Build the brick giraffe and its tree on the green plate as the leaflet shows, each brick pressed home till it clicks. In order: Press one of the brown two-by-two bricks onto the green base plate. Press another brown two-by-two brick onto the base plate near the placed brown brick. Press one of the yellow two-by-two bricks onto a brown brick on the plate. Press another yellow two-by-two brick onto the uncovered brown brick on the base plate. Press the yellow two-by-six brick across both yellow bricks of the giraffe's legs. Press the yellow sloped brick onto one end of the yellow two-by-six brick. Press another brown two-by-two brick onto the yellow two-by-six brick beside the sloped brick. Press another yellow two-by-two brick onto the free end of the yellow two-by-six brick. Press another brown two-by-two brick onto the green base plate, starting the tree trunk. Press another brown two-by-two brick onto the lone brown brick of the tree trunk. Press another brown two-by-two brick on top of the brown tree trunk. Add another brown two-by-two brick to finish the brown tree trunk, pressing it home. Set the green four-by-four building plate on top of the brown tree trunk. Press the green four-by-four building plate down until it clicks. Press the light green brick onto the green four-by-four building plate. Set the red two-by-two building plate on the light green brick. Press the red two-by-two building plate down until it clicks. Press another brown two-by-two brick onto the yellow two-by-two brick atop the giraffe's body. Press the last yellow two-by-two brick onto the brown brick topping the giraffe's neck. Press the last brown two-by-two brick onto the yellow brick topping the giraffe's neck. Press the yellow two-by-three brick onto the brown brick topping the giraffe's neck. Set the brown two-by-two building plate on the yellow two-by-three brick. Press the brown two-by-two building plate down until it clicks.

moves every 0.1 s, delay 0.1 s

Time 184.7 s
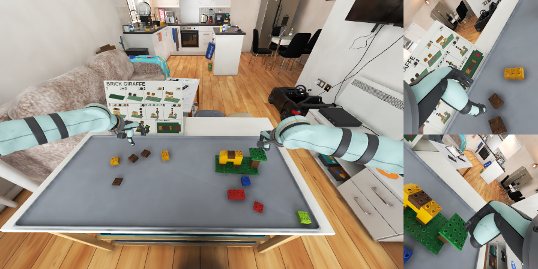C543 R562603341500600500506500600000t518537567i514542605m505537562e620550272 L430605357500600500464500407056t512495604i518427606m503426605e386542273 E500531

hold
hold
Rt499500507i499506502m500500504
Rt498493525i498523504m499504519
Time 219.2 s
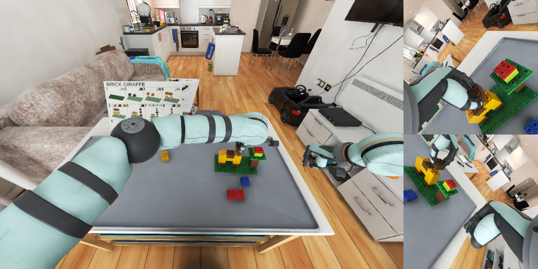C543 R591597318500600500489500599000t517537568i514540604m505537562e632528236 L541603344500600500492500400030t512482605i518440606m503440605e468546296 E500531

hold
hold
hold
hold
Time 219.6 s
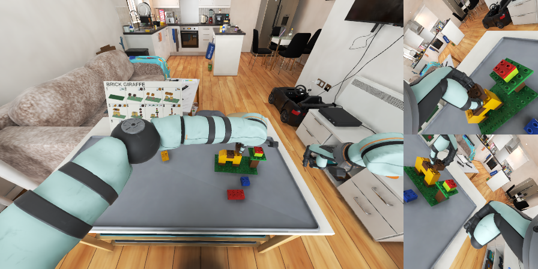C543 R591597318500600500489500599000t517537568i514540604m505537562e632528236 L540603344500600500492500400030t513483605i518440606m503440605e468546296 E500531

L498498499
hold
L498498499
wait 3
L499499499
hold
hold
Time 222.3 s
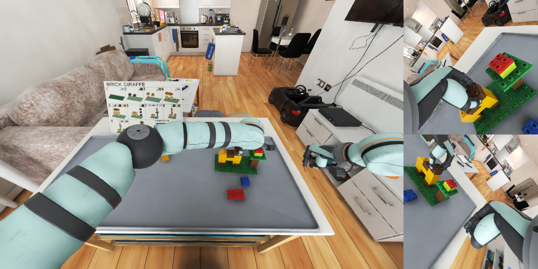C543 R591597318500600500489500599000t517537568i514540604m505537562e632528236 L540609344500600498492498400025t512479604i517441605m504441605e469550296 E500531

L498504499i500526490
L498507499
L499508499
L499507499
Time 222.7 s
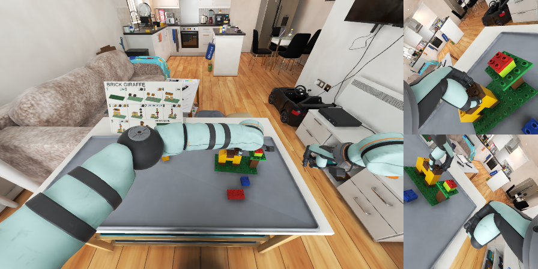C542 R591597318500600500489499599000t517537568i514540604m505537562e632528236 L540610345500600499493499400025t513479604i520442605m504441605e469551296 E500531

L499508499
hold
L500507499499500500500
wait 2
L499503498t502480494i498513496m500507498e501498500
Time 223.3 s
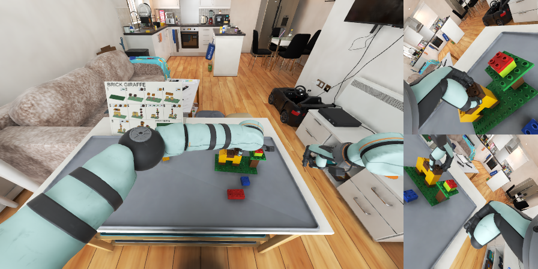C542 R591597318500600500489500599000t517537568i514540604m505537562e633529237 L541610345500600499493499400025t513479604i520442605m504441604e470551296 E500531

L499499498t500499500i500500501m500501500
L500498498t500501500i500499500m500499500
L499498498t500501500i501499500m500498500
Lt500501500i500498500m500498500
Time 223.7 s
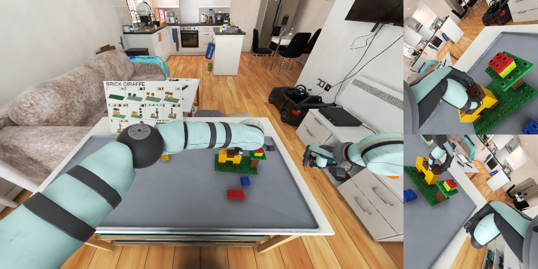C543 R591597318500600500489500599000t517537568i514540604m505537562e632528236 L540610344500600498493498400029t513482604i520441606m504440605e469550296 E500531

L499496498t500502500i500498500m500497500
L499488498t500509499i499491499m500492500
L497480499t500513500i499486500m499487501
L485475499500499500500i498490500m499490500
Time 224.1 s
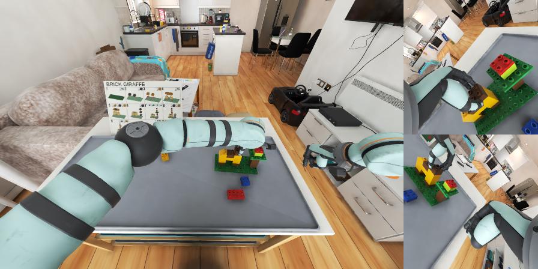C543 R591597318500600500489500599000t517537568i514540604m505537562e632528235 L540606344500600498493498400040t513486604i520435605m504434605e469548296 E500531

L472474499500498500500t500506500m499495500
L458482500500498500500t500502500
L448492500500497500500
L444499500500496500500
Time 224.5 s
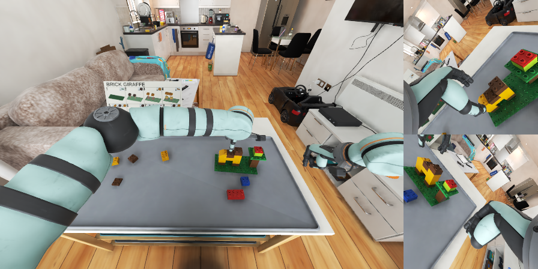C543 R591597318500600500489500599000t517537568i514540604m505537562e632528236 L529598344500600499495499400055t513495604i518427605m503427605e456542299 E500531

L444503500500496501500
L445505500499496501500e455497498
L445506500499496500500e455497495
L445505500500496500500
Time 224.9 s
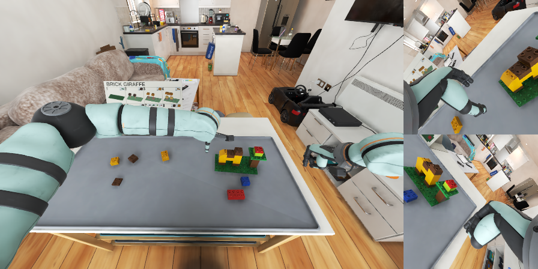C543 R591597318500600500489500599000t517537568i514540604m505537562e632528235 L503600345501600499501499400056t513495604i518427605m503427605e435540300 E500531

L445505500500496501500
L445506500499495501500
L445506500499495500500
L446505500500496500500
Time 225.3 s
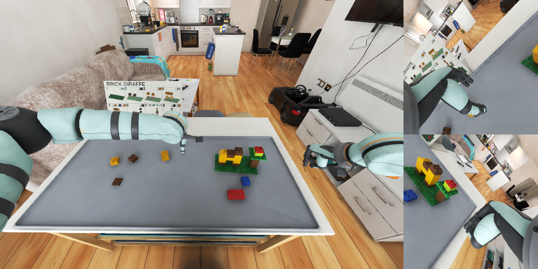C543 R591597318500600500489500599000t517537568i514540604m505537562e632528235 L482602345500600499507499400056t513495604i518427605m503427605e415539295 E500531

L446505499500496501500
L446506499500495501500
L446505500500495500500
L446505500500496500500e471498476
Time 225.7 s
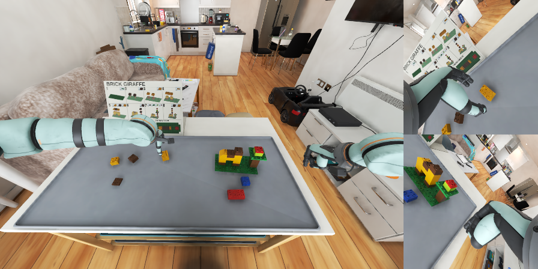C543 R591597318500600500489500599000t517537568i514540604m505537562e633528235 L455606345500600499515499401056t513495604i518427605m503427605e398540285 E500531

L446505501500496501500
L446505500500495501500
L446505500500495500500
L447505500500496500500
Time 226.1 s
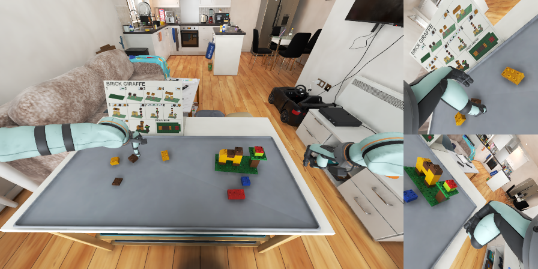C543 R591596318500600500489500599000t517537568i514540604m505537562e633528235 L431608345500600499521499402056t513495604i518427605m503427605e386540274 E500531

L447506500501497500500
L448507500501497500500
L451509500500497501500e492499487
L459512500500497501500
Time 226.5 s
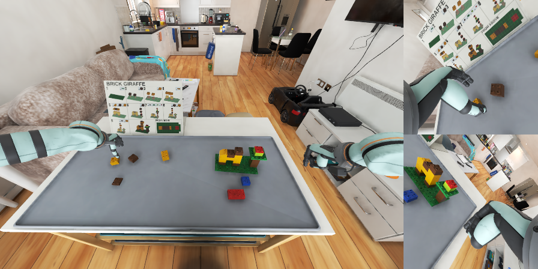C543 R591596318500600500489500599000t517537568i514540604m505537562e633528235 L408612346501600500526500403056t513495604i518427605m503427605e379540264 E500531

L470514500
L484515499500499500500
L496512499
L501506499
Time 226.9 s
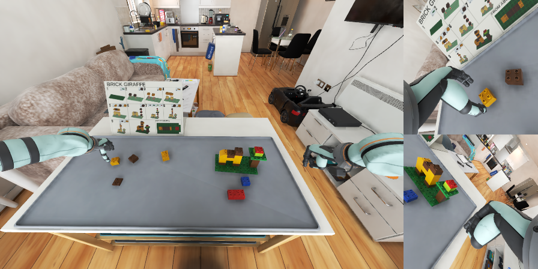C543 R591597318500600500489500599000t517537568i514540604m505537562e633528236 L397619346500600499528499404056t513495604i518427605m503427605e377542261 E500531

hold
L500499499
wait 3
L501498499
hold
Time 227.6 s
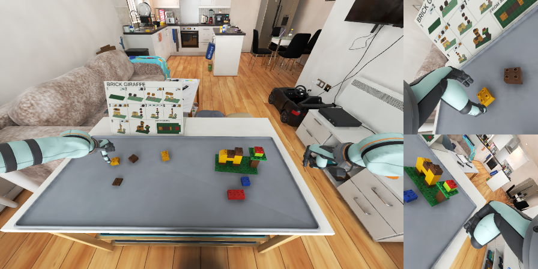C543 R591597318500600500489500599000t517537568i514540604m505537562e633528236 L397620346500600500528500404056t513495604i518427605m503427605e377543262 E500531

L501498500
hold
L500499499
hold
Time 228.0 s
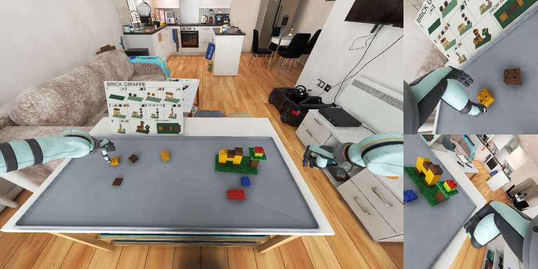C543 R591597318500600500489500599000t517537568i514540604m505537562e633528236 L398620346500600500528500404056t513495604i518427605m503427605e377543262 E500531

L500503499t500493500i500505500m500506500
L500511499t500488500i500511500m500511500
L500517499t500488500i500512500m500512500
L500518500501501500500t500495500i500503500m500501500
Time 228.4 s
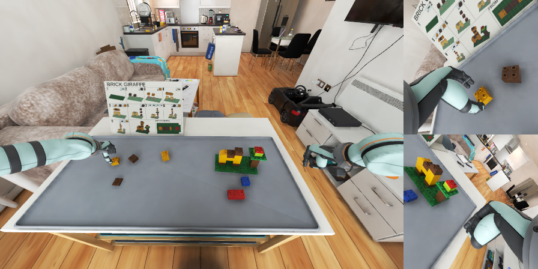C543 R591597318500600500489500599000t517537568i514540604m505537562e633528236 L397624346500600500528500404041t513488604i518434606m503434605e378544263 E500531

L500515499t501482497i499510498m500505499
L501510499t500498500i500502500m500503500
L500504499t501492498i500508498m500505499
Lt502485496i500513497m500505499
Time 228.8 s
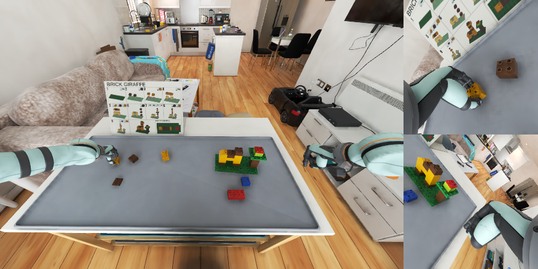C543 R591597318500600500489500599000t517537568i514540604m505537562e633528236 L398630346500600500528500404029t513480604i518439605m503438605e378548264 E500531

hold
L500500499i499513497m500506499
Lt501487497i499511498m500505499
Lt501489498i499509499m500503500
Lt501492499i500507499
Lt501495499i500506499m500501500
Lt500497499i500504499
L500495499t500499500i500503500m501500500
L501486498t500499500i500502500
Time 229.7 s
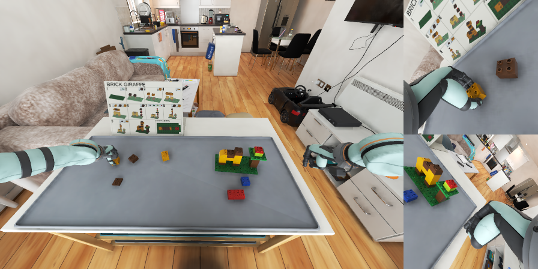C543 R591597318500600500489500599000t517537568i514540604m505537562e633528236 L398630346500600500528500404029t513481604i518440605m503440605e378548264 E500531

L508477499t500499500
L522471499500502500500t501499500
L535472498500503500500i500501500m499500500e505488507
L544477498500503500500t501500500e509491513
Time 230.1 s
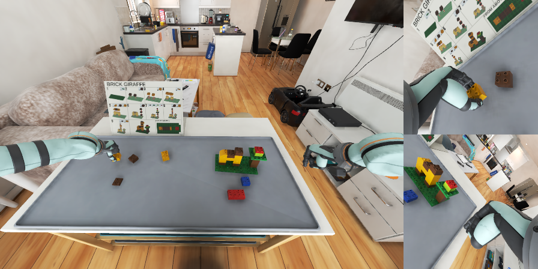C543 R591597318500600500489500599000t517537568i514540604m505537562e633528236 L404620346500600500526500403030t513482604i518441606m504439605e378544264 E500531

L550482499499503500500
L553485499499503500500
L553487498500504500500
L553487498500504500500
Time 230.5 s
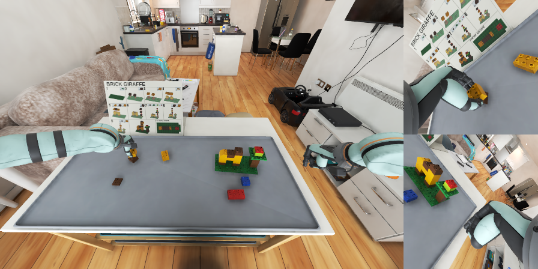C543 R591597318500600500489500599000t517537568i514540604m505537562e633528235 L426613346500600500521500402031t513483604i518440606m503439605e383542270 E500531

L553488497500504499500
L552488498500505499500t499500500e526498525
L552489498500505499500
L552489498500504500500
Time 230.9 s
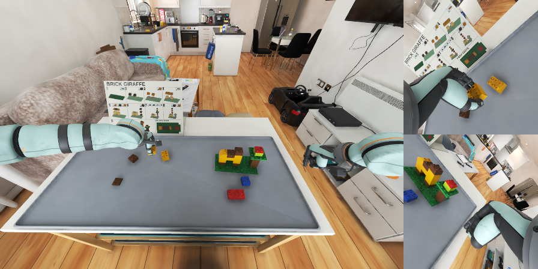C543 R591597318500600500489500599000t517537568i514540604m505537562e633528235 L450608345500600500515500401031t513483604i518440606m503439605e392542281 E500531

L553488498500504500500t500498500m500501500
L552488498500505499500
L552488498500505499500
L552488498501505500500e541496518
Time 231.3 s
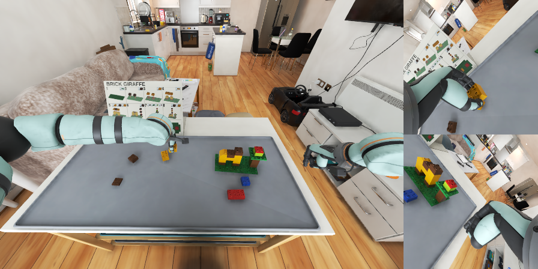C543 R591597318500600500489500599000t517537568i514540604m505537562e632528235 L473604345500600500508499400030t512483605i518441606m503440605e406541291 E500531

L552488498501505500500
L552488497500504499500
L552488498500504499500
L551488498500504500500
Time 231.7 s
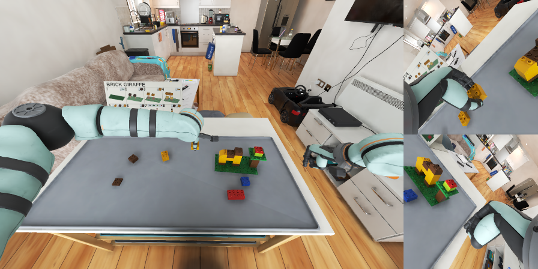C543 R591597318500600500489500599000t517537568i514540604m505537562e632528236 L497599345500600499501499400030t512483605i518441606m503440605e425540298 E500531

L551489498501504500500
L552489498501504499500
L551489497500504499500
L550491498501503499500
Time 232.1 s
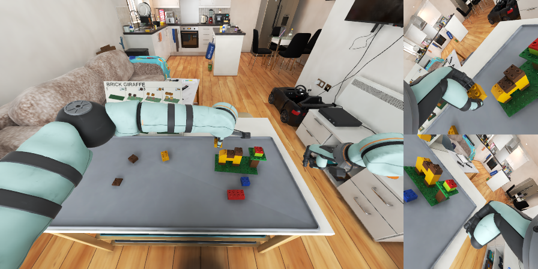C543 R591597318500600500489500599000t517537568i514540604m505537562e632528235 L521595345500600499495499400030t512483605i518441606m503440605e445539300 E500531

L545496498501503499500
L537502498
L523507499501501499500
L508510499
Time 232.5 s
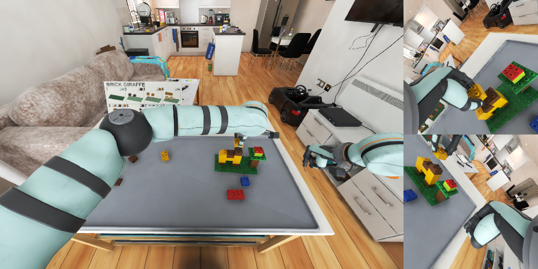C543 R591597318500600500489500599000t517537568i514540604m505537562e632528236 L539595344500600499492499400030t512483605i518441606m503440605e464542297 E500531

L500509499t501499500
hold
hold
L499499499
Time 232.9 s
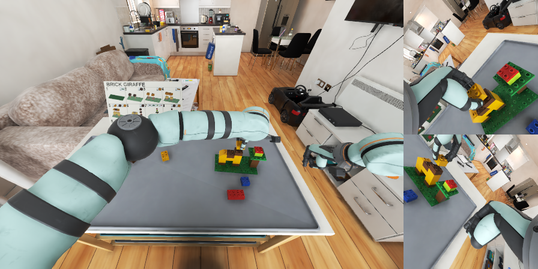C543 R591597318500600500489500599000t517537568i514540604m505537562e632528236 L541598344500600500491500400030t513483605i518441606m503440605e467544296 E500531

hold
hold
hold
hold
Lt500499500
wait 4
L497498498
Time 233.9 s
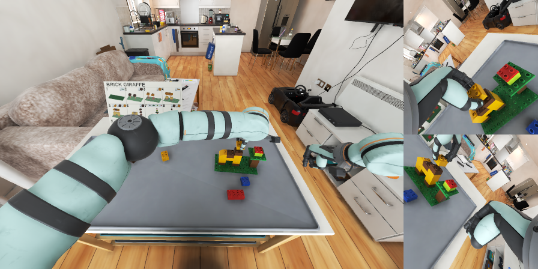C543 R591597318500600500489500599000t517537568i514540604m505537562e632528236 L540599344500600500491500400030t513483605i518441606m503440605e467544296 E500531

hold
hold
hold
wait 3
L500503500500501502500
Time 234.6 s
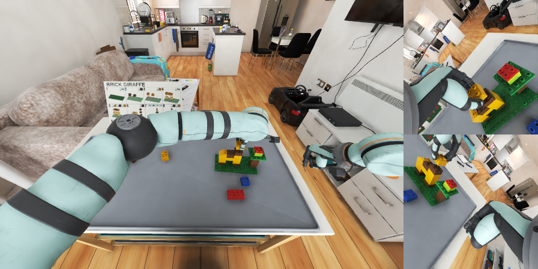C543 R591597318500600500489500599000t517537568i514540604m505537562e632528236 L540599344500600500491500400030t513483605i518441606m503440605e467544297 E500531

L501508501500501504500
L501508500
L499506499
L498504498
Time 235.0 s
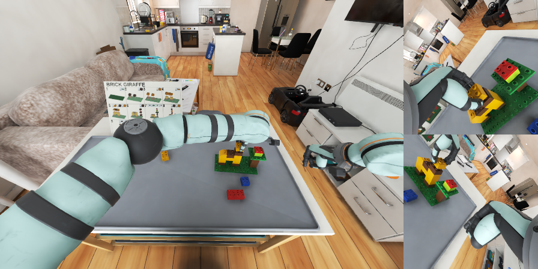C543 R591597318500600500489500599000t517537568i514540604m505537562e632528236 L541602345497600500491499400030t513483605i518441606m503440605e469546296 E500531

L499503499
L499501499t499499500
L499500499
hold
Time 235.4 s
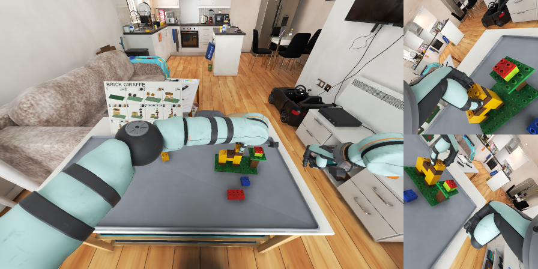C543 R591597318500600500489500599000t517537568i514540604m505537562e632528236 L541604345497600500491500400030t513483605i518441606m503440605e469547296 E500531

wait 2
Lt501489498i500507498m500503499
L499499498t502476493i499515495m500508497
Lt504464485i499523491m501512496
Lt505462483i499525490m501512496
L499500499i499526489m501513495
L499502499e502500499
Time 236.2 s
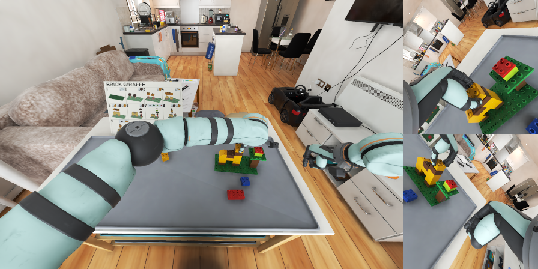C543 R591597318500600500489500599000t517537568i514540604m505537562e632528236 L541604345497600500491500400026t513480604i518442605m504442605e469548296 E500531

L499504499
L499507499t504463482
L499509499
L500507499500501500500
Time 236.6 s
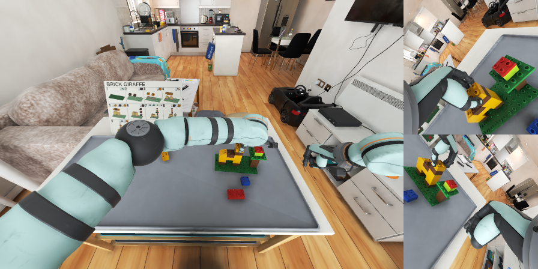C543 R591597318500600500489500599000t517537568i514540604m505537562e632528236 L541605345497600500491500400025t513480604i521443605m504442604e470547296 E500531

L500508498
hold
hold
hold
L500503499t503470489i496519493m500509497
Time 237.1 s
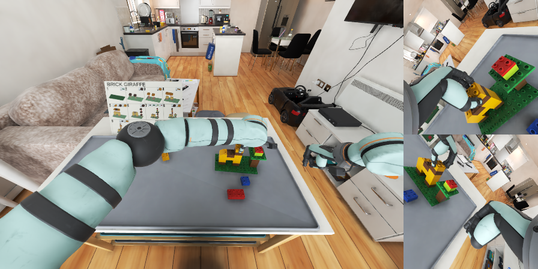C542 R591597318500600500489500599000t517537568i514540604m505537562e633528237 L541605346497600501491501400025t513480604i521443605m504442604e470548296 E500531

L500499499t501489498i498507499m500503500
L499499498t500501500i501500500m500499500
L499499498i501499500m500499500
L499498498t500501500i502498500m500498500
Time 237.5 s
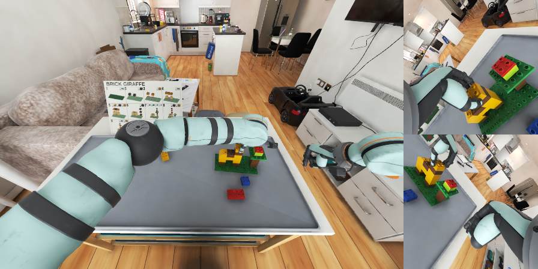C543 R591597318500600500489500599000t517537568i514540604m505537562e632528236 L540605345497600500490500400029t513482604i520442605m504441605e470547296 E500531

L499496498t500501500i501498500m500498500
L499489498t500506500i501495500m500494500
L497481499t500510500i499488500m500489500
L487476499500497500500t500511500i497488500m499487501
